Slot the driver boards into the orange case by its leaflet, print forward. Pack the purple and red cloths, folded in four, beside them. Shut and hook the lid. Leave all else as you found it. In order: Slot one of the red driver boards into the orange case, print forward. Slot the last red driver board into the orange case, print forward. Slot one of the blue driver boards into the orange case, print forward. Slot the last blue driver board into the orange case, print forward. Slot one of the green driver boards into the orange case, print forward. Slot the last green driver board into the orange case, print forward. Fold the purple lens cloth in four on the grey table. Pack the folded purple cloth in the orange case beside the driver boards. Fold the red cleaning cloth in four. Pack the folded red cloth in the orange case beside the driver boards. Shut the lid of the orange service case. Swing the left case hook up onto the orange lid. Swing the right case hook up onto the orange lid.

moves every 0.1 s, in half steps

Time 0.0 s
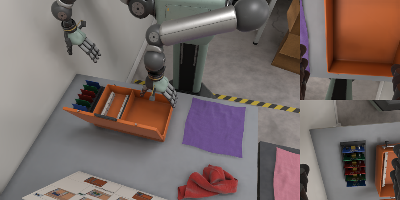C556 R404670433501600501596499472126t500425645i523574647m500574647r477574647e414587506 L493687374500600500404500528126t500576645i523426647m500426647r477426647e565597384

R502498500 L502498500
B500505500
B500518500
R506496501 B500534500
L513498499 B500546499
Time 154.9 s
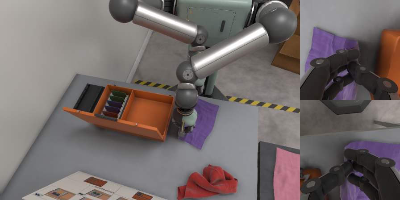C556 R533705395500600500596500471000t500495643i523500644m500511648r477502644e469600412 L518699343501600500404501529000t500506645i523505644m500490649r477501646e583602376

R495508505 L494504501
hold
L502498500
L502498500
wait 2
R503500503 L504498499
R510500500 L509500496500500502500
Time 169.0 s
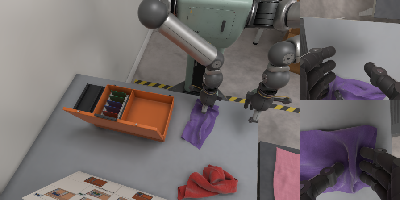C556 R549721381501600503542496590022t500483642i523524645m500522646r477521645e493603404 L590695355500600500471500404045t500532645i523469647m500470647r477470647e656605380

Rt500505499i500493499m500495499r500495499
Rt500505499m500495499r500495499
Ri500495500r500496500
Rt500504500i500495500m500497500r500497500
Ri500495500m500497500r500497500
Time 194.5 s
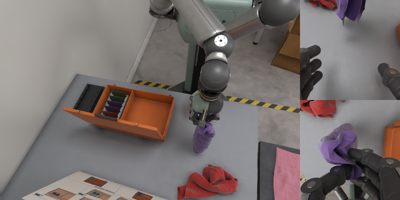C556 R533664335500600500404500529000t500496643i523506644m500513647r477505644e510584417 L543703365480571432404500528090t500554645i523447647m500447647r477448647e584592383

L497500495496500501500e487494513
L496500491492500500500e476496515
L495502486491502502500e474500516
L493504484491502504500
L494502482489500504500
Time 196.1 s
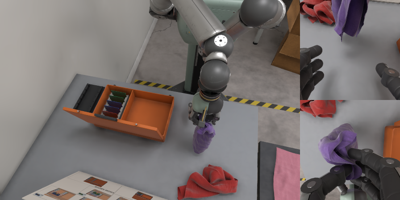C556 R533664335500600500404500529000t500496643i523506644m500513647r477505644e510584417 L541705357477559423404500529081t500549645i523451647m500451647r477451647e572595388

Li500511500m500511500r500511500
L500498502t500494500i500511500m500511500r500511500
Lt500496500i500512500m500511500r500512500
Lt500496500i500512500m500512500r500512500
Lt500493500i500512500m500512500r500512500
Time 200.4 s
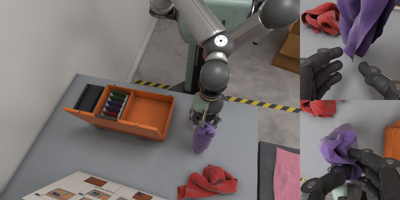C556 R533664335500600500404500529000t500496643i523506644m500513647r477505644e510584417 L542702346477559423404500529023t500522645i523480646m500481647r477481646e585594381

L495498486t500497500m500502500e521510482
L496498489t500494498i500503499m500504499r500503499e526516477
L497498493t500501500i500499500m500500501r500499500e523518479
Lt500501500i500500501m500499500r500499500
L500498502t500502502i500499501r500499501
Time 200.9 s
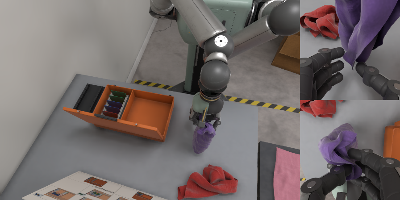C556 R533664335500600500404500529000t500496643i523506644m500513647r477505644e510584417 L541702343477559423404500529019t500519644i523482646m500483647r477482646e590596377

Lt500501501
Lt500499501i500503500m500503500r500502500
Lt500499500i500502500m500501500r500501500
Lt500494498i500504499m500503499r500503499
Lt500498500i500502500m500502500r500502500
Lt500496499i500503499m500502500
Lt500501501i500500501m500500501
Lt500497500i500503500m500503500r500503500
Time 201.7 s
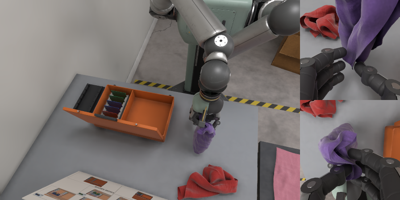C556 R533664335500600500404500529000t500496643i523506644m500513647r477505644e510584417 L541702343477559423404500529013t500516645i523486647m500485647r477485646e590596377

Lt500498500i500501500m500501500r500501500
Lt500494498i500504499m500504499r500503499
Lt500499500i500501500m500502500r500502500
Lt500498499i500502499
Lt500502501i500500501r500500501
Lt500498501i500503500m500503500r500503500
Li500504500m500505500r500505500
Lt500497501i500505500r500505500
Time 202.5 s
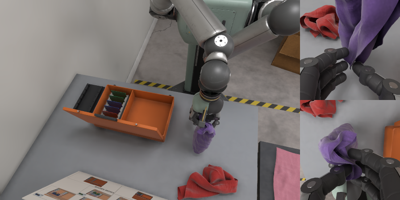C556 R533664335500600500404500529000t500496643i523506644m500513647r477505644e510584417 L541702343477559423404500529005t500512645i523490646m500490646r477489647e590596377

Lt500496500i500505500m500505500r500505500
Lt500495500i500505500m500505500r500505500
Lt500495500i500505500m500505500r500505500
Lt500494500i500505500m500506500r500505500
Lt500497499i500502500m500505499r500503500
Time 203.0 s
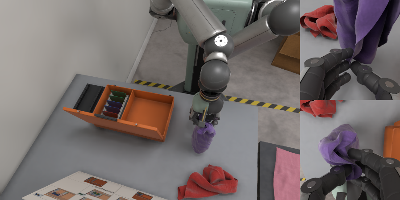C556 R533664335500600500404500529000t500496643i523506644m500513647r477505644e510584417 L541702343477559423404500529000t500510646i523497647m500493648r477496647e590596377

Lt500492496i500503498m500507497r500503498
Lt500486493i500506497m500510495r500505497
Lt500483492i500507497m500512495r500506497
hold
hold
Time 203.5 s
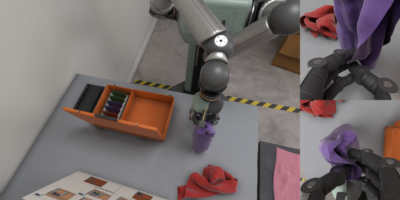C556 R533664335500600500404500529000t500496643i523506644m500513647r477505644e510584417 L541702343477559423404500529000t500505644i523503644m500491649r477503644e590596377

Lt500488494
hold
hold
hold
hold
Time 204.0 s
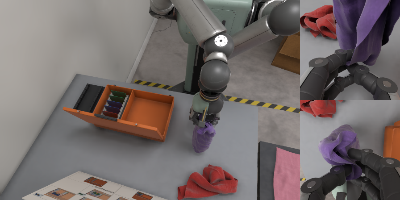C556 R533664335500600500404500529000t500496643i523506644m500513647r477505644e510584417 L541702343477559423404500529000t500505644i523504644m500490649r477504644e590596377

hold
hold
hold
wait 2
L503494505
L508490510502500499500
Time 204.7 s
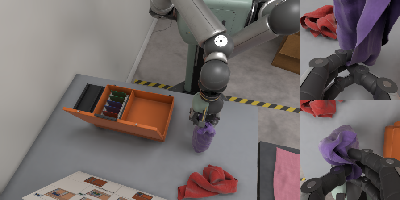C556 R533664335500600500404500529000t500496643i523506644m500513647r477505644e510584417 L542702343477559423404500529000t500505644i523504644m500490649r477504644e590596377

L513484515
L516476518504500499500
L518474521506500499500
L518474519507500497500
L520476519505500497500
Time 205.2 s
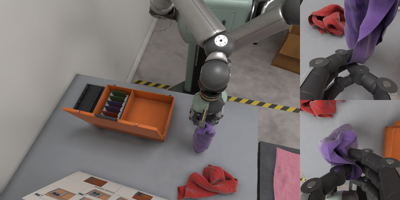C556 R533664335500600500404500529000t500496643i523506644m500513647r477505644e510584417 L547696348478563426404500529000t500504644i523505644m500490649r477504644e597590379

L518476521504500499500
L518476521504500499500
L516474518505500497500
L513480515505500497500
L508488510
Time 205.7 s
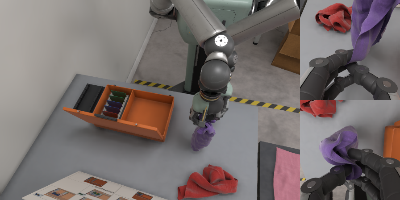C556 R533664335500600500404500529000t500496643i523506644m500513647r477505644e510584417 L551691352479567429404500529000t500504644i523505644m500490649r477504644e605585383

L504494507
hold
hold
hold
hold
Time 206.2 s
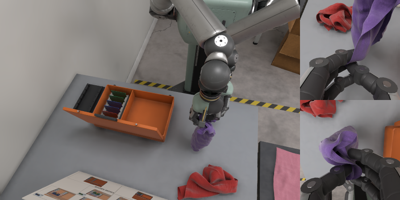C556 R533664335500600500404500529000t500496643i523506644m500513647r477505644e510584417 L551690352479567429404500529000t500504644i523505644m500490649r477504644e606584383

hold
L500498502
R500504502 L499492504502500499500
R498510501 L501486506506500499500
R498518500e491518484 L504478509511500498500
R499526498e491524477 L506470510514500495500
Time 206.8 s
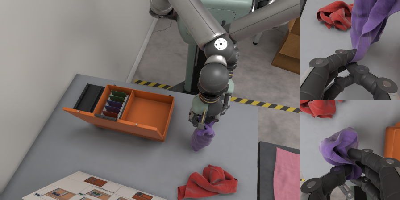C556 R533667335500600500404500529000t500496643i523506644m500513647r477505644e509585416 L552687354480571433404500529000t500504644i523505644m500490649r477504644e611583384

R497530497e491526477 L506466512514500495500
R494530499e490526479 L503466513515500495500
R496530499e490526479 L503464513515500495500
R497530497i500499500 L504466511514500495500
R497530497t500503498i500500501m500492497r500501500 L506466512514500495500
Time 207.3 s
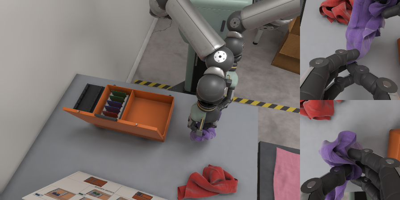C556 R532675333500600500404500529000t500496643i523506644m500513647r477505644e507591411 L553678356483580443404500529000t500504644i523505644m500490649r477504644e624579388

R497528497t500497501i500503502m500495499r500503502e494526482 L504468509514498495500
R498520500t500489502i500508502m500501499r500508502 L502476509511498496500
R498514501t500492502i500504501m500498499r500504502 L501482506509500498500
R497506503t500490502i500506501m500502499r500506501 L501490504
Rt500491501i500507500m500506500r500507500 L501496504
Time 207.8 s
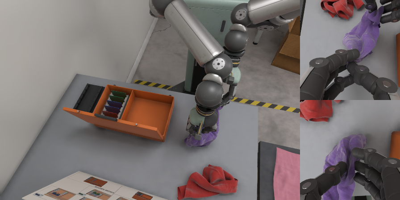C556 R532680333500600500404500529009t500486645i523512647m500513646r477512647e505595408 L554674358485585450404500529000t500504644i523505644m500490649r477504644e630578391

Rt500491500i500509500m500508500r500509500
R500498502t500494500
Rr500504500
hold
hold
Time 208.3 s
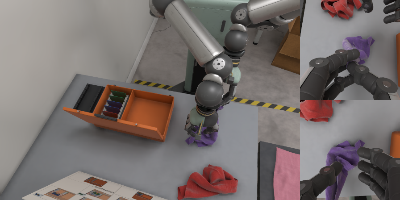C556 R532680333500600500404500528023t500479645i523520646m500520646r477520646e505595408 L554674358485585449404500529000t500504644i523505644m500490649r477504644e630578391

Rt500498500i500501500m500502500r500501500
Rt500496500i500504500m500504500r500504500
Rt500496500
hold
hold
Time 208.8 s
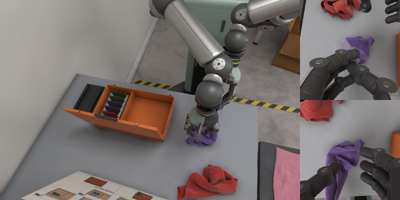C556 R532680333500600500404500528031t500475645i523524646m500524647r477524647e506595408 L554674358485585449404500529000t500504644i523505644m500490649r477504644e630578391

hold
Rt500498500i500501500m500502500r500501500
Rt500496500i500504500m500504500r500504500
Rt500496500m500504500
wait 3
Rt500499500i500501500m500501500r500501500
Rt500497500i500503500m500503500r500503500
hold
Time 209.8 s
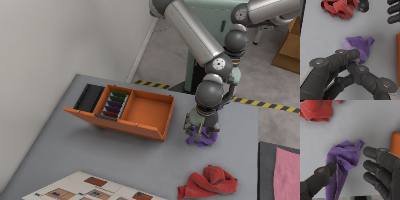C556 R532680333500600500404500528042t500469645i523529647m500529647r477529647e506595408 L554674358485585449404500529000t500504644i523505644m500490649r477504644e630578391

hold
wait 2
R497498503500502500500t500498500i500501500m500501500r500501500 L500496502
R495496505500504498500t500495500i500505500m500505500r500505500 L500494502502498500500e501498502
R492496506499506496500t500492500i500507500m500507500r500507500 L501490502503494503500e507498504
R489496510499508496500 L501486502507492506500e514502501
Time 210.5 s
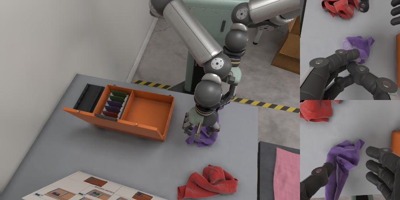C556 R531680333501600500405501531052t500465645i523534647m500534647r477534647e504594408 L555673358485585450404499527000t500504644i523505644m500490649r477504644e631578392

R485494511499512494500i500504500m500504500r500504500 L502480500509490506500e522504501
R485492513499516494500t500498500 L504478499510488509500e524506502
R480492514500520492500 L506474499512486511500
R479490518500522490500 L508470500516482512500
R477492519501526488500 L509468498518480512500
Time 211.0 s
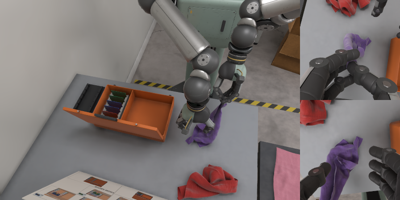C556 R527678336508600499411508545059t500461645i523538647m500538647r477538647e493593410 L556667357483589458402487514000t500504644i523505644m500490649r477504644e638579393

R479492520501526488500 L509466498518480512500
R481492518501526488500 L511466498518480512500
R485492519501526488500 L511468498517480514500
R487494520501526488500 L511468498517480514500
R489496520501526488500 L511468498518480512500
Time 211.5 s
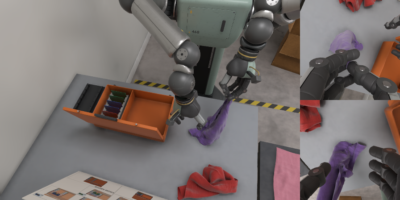C556 R523676340518598496426516566060t500461645i523538647m500538647r477538647e477593413 L559659356478593470404474492000t500504644i523505644m500490649r477504644e648582394

R494498519501526488500 L511470498518478512500
R496498518501528488500 L511472498519478515500
R500498516503526486500 L511474498517480514500e524512503
R502500517506524485500 L513474499518480512500
R504502517508522483500 L510474500518480510500
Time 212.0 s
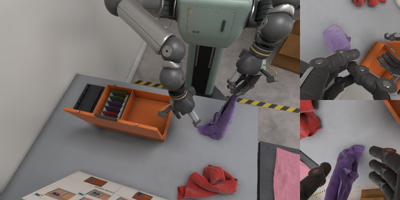C556 R523676344528596493447522582060t500461645i523538647m500538647r477538647e464597417 L562651356471594480411466469000t500504644i523505644m500490649r477504644e654586395

R504500519510522484500 L510474500521478509500
R504502519510522484500 L511476498519476506500
R504502517508522483500 L511476498519476506500
R506504518508522483500 L510476500519478505500
R508504520508522481500 L510478500519478505500
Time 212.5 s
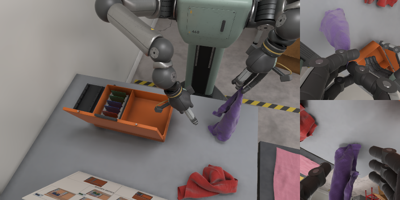C556 R524677349541591493469521593060t500461645i523538647m500538647r477538647e453604419 L565645355467594491423468444000t500504644i523505644m500490649r477504644e657587395

R508506520508522481500 L510478500519478505500
R510506521508522483500 L513478499519478505500
R512506521508520483500 L513480499519478505500
R513508522510522484500 L512480501519476505500
R514508520510522484500 L512480501519476505500
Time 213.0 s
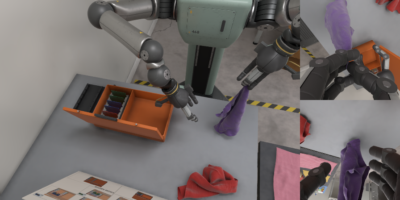C556 R527679354553584491492516598060t500461645i523538647m500538647r477538647e443614423 L569640354463593501439477424000t500504644i523505644m500490649r477504644e658589394

R516508520508522483500 L512480501519478505500
R517510523508522483500 L513482499519478505500e504502501
R520512521508522483500 L513482499519478505500
R522512520508520483500 L512482501519478505500
R522512520508520485500 L512486503517480506500e507502504
